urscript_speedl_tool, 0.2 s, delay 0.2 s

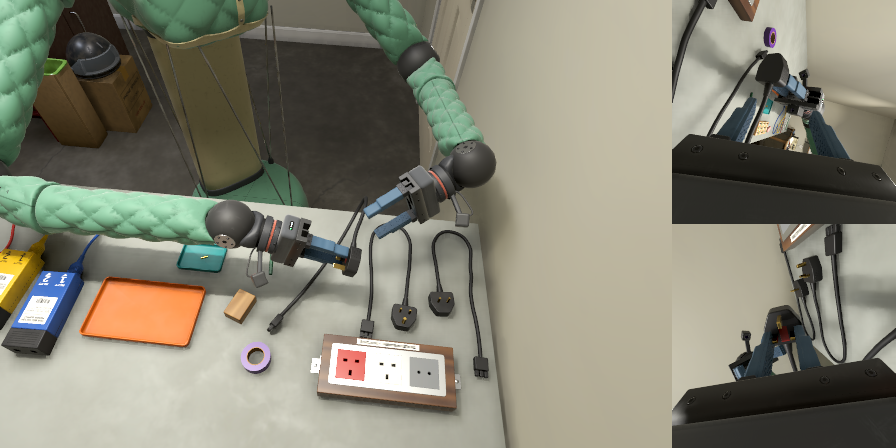R 19 665 409, 95 30 -13, -29 95 10, 28. L 90 623 459, -85 34 -41, -34 -94 -8, 70. Camera 802, 2 81 59, 100 -2 0

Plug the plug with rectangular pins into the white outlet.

speedl(in_tool([0.009, -0.026, -0.008, 0.69, -0.10, -0.10]), a=5) # right
rq_move(254) # right
speedl(in_tool([0.047, -0.003, 0.034, -0.21, 0.01, 0.04]), a=5) # left
rq_move(93) # left
